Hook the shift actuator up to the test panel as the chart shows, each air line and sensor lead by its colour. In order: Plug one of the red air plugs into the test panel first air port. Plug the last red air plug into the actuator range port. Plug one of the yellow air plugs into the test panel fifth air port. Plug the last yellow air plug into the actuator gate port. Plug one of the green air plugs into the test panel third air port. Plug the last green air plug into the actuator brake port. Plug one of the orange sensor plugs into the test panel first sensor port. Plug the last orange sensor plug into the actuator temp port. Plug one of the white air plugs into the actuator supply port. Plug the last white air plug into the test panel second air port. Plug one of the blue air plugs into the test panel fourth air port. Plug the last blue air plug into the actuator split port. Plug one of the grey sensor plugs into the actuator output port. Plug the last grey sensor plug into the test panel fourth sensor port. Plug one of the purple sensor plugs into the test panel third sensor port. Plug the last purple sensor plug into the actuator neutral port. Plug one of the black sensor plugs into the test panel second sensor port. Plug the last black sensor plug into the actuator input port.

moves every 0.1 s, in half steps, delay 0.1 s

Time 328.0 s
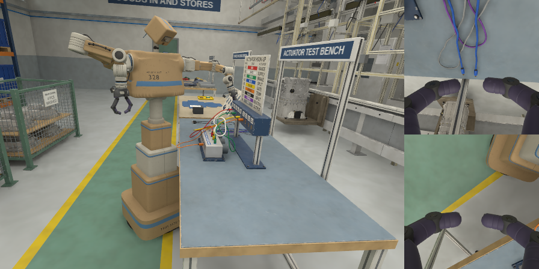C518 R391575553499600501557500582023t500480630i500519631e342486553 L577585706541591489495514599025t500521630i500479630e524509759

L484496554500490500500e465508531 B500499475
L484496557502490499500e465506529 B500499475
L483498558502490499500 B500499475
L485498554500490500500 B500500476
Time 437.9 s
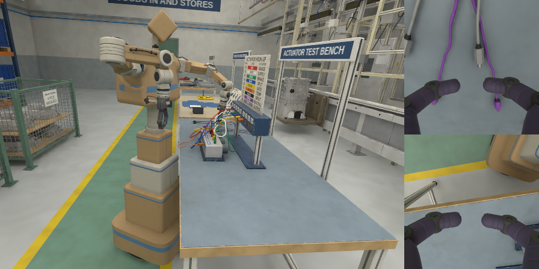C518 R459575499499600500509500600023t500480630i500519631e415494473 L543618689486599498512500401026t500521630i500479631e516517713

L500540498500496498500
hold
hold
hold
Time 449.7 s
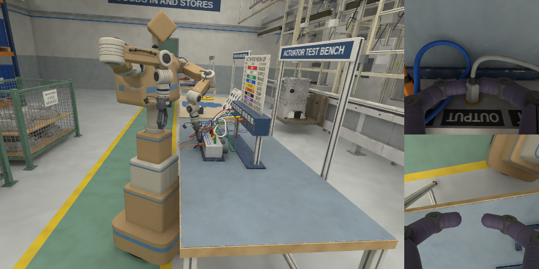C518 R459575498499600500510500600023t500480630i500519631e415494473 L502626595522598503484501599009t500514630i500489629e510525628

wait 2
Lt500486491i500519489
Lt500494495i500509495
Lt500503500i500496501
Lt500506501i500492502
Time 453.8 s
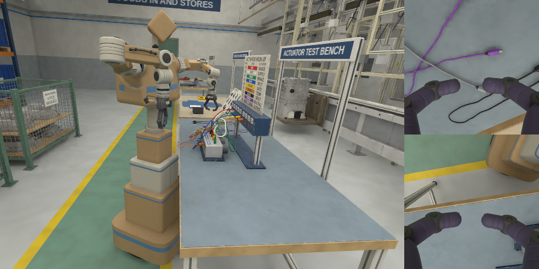C518 R459575499499600500510500600023t500480630i500519631e415494473 L523595700506599511413500549025t500521630i500479631e497507734

L498498500
L504506517500490498500
L515520549500474500500
L526530574498452500500
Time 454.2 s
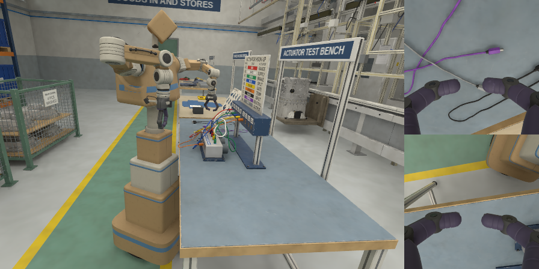C518 R459575499499600500509500600023t500480630i500519631e415494473 L524596701506599512411500546025t500521630i500479631e496507735

L530538589498434500500
L533540594500422498500
L533538594502418499500
L533546588502420499500
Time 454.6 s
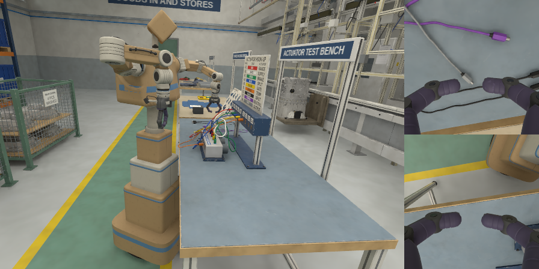C518 R459575499499600500509500600023t500480630i500519631e415494473 L531605721499599512400499496025t500521630i500479631e493510736

Re504500501 L527560576502428499500e537516476
L520568556505442497500e540528470
L508570527503464497500
L501554504501484496500
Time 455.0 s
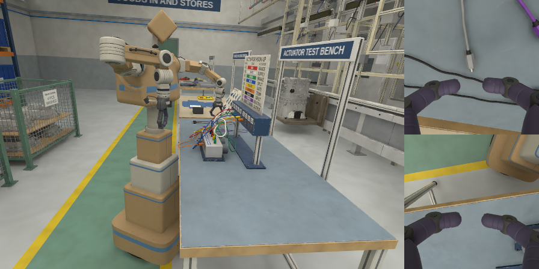C518 R459575499499600500509500600023t500480630i500519631e415494473 L536616734493599512411499454025t500521630i500479631e499513732

L497524497500496498500
hold
hold
hold
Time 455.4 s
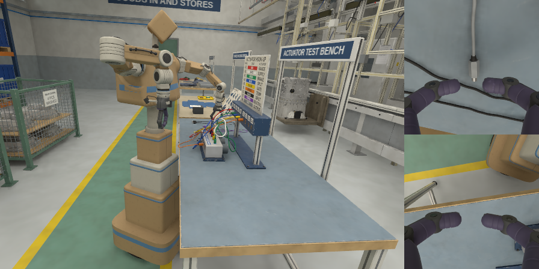C518 R459575499499600500510500600023t500480630i500519631e415494473 L536624735493599512415500447025t500521630i500479631e502516730

hold
hold
L499494496
hold
hold
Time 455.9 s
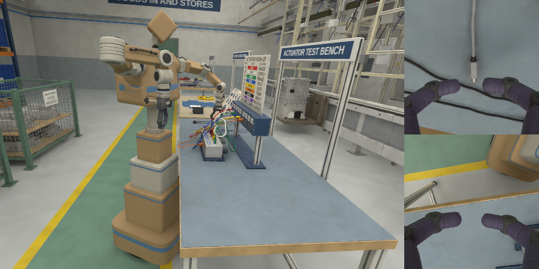C518 R459575499499600500509500600023t500480630i500519631e415494473 L536624735493599512415501448025t500521630i500479631e502516730

hold
L494518499500498500500t500499500i500502499
L492538498t500497499i500506498
L495544497t500499499i500502499
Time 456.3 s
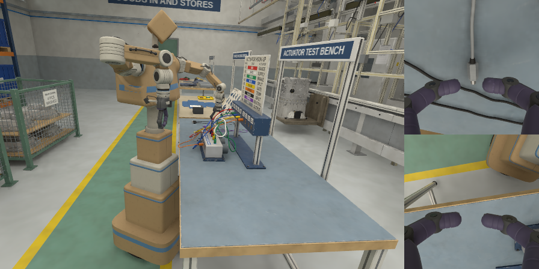C518 R459575499499600500509500600023t500480630i500519631e415494473 L536628735493599512415500447022t500520630i500481630e503518728

L497538497500500500500t500497499i500505499
L498532500t500500501i500499501
L496524499
L496512499
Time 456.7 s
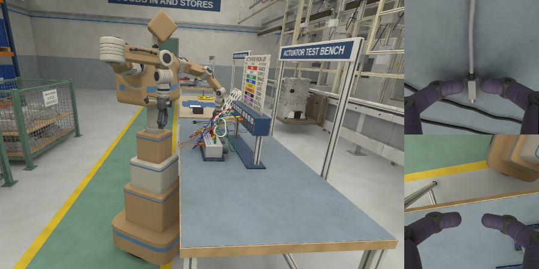C518 R459575499499600500509500600023t500480630i500519631e415494473 L535636734492599512415500447019t500518629i500483630e506523725

Lt500501501
Lt500502501i500498501
Lt500502502i500498502
Lt500497502i500503502
Lt500496501
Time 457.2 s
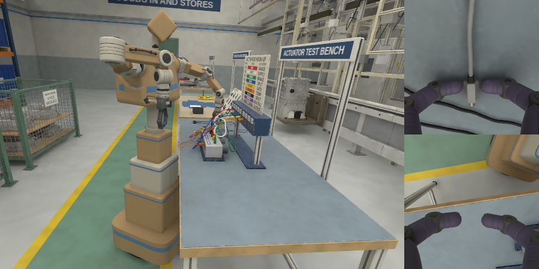C518 R459575499499600500509500600023t500480630i500519631e415494473 L535636734493599512415500447018t500518629i500483630e506523725

Li500504501
Lt500502500i500500501
Lt500499499i500505498
Lt500494497i500511495
Lt500491496i500514493
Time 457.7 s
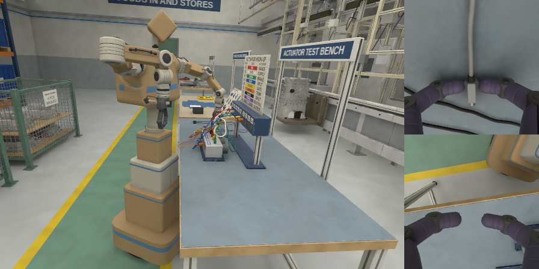C518 R459575499499600500509500600023t500480630i500519631e415494473 L536636734493599512415501447015t500516629i500485629e506523725

hold
Lt500491496i500514493
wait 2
L498464500t500488494i500519489
L499426498t500487493i500520488
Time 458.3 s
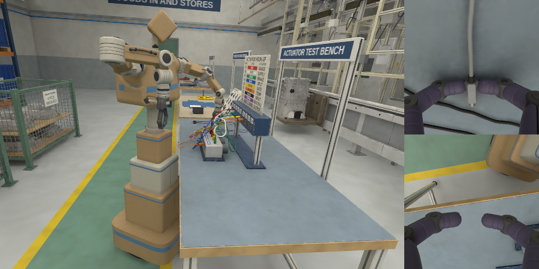C518 R459575499499600500509500600023t500480630i500519631e415494473 L536634734493599512415500447011t500514629i500487629e505521726

L496396493t500486492i500521487
L493384486
L492380482
L492388480
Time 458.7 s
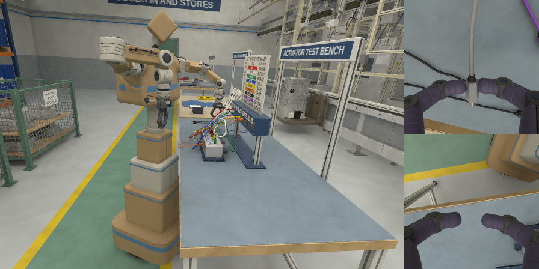C518 R459575499499600500510500600023t500480630i500519631e415494473 L535614732494599512415501447010t500514629i500487629e498513733

L492416484
L493452488
L496470491t500485490i500519490
L496474491t500486491i500517492
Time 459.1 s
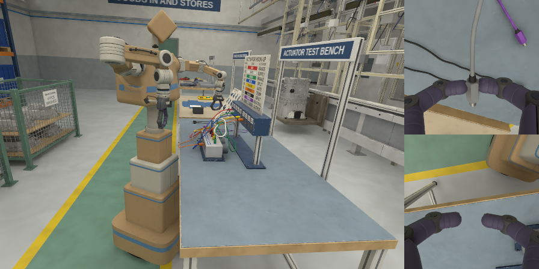C518 R459575499499600500509500600023t500480630i500519631e415494473 L534599729493599512415501447009t500514630i500488628e493510736

L496474491t500490494i500512496
L496474489t500493495i500507498e502492499
Re500498500 L494474490e507476496
Re501500502 L496478493e507474496
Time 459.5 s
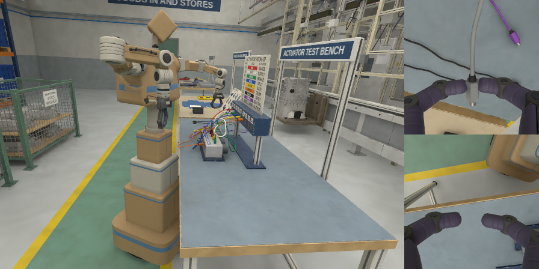C518 R459575499499600500509500600023t500480630i500519631e415494473 L534595727493599512415500447011t500514630i500487629e493509736

hold
hold
hold
hold
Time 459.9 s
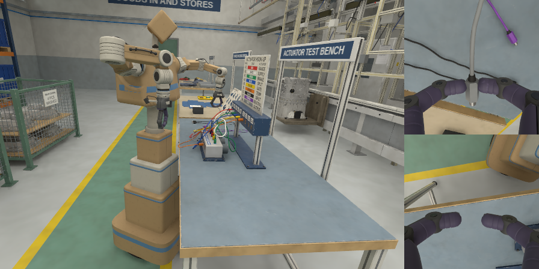C518 R459575499499600500509500600023t500480630i500519631e415494473 L534593727493599512415500447011t500514630i500487629e493506736

hold
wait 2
L490492465499510506500
L480488427500522510500
L473486399499534514500t500492494i500510496e550474464
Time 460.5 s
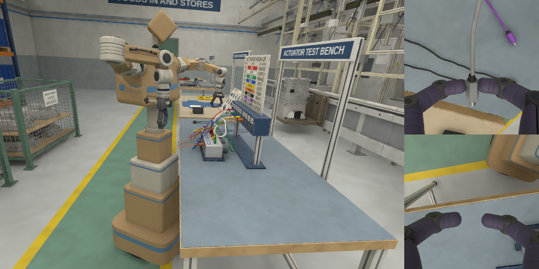C518 R459575499499600500510500600023t500480630i500519631e415494473 L533592722491599512413498451011t500514630i500487629e497503734

L468484385494542515500t500490494i500512495e554474455
L462484384492548515500t500489493i500514493e552468453
L459480387489554512500t500488492i500517491e547466449
L457478387487558511500t500487491i500519489e549470440
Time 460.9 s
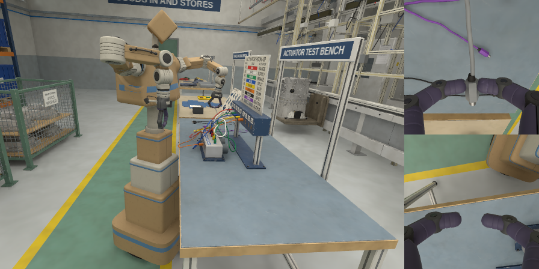C518 R459575499499600500509500600023t500480630i500519631e415494473 L526590699486598514403488481010t500513629i500487630e507497724

L457478387487560511500t500486490i500521488e549468433
L454476384485566511500e548468427
L455476388484568508500e541472430
L455474388482570506500e537472420
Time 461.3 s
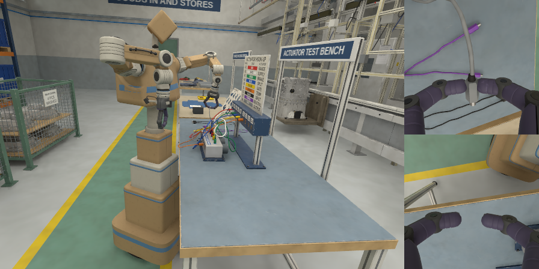C518 R459575499499600500510500600023t500480630i500519631e415494473 L518586678485598513404482521009t500513629i500487630e515492713

L453474388482572506500e534472409
L453474388485570505500e529470402
L455474388485570503500e523472396
L455472387484572500500e513474392
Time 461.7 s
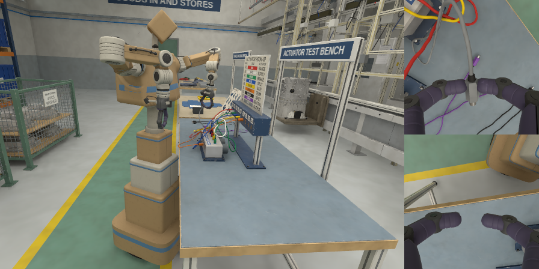C518 R459575499499600500510500600023t500480630i500519631e415494473 L509581655487599510427484567009t500513629i500487630e522485694

L456472389485570501500e505474394
L460474390486566499500e494476394
L463472388488566497500
L465472387489562495500
